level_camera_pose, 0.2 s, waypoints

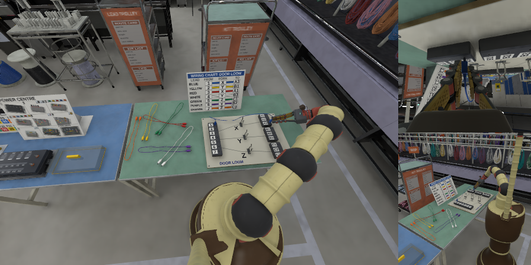R 535 815 622, -83 53 18, -21 1 -98, 12. Base. Head -13 57. Camera 896, 0 84 54, 100 0 0
R634704405417553518479501402012 B500500500 E500500

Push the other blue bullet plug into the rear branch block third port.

R634704405417553518479501402000
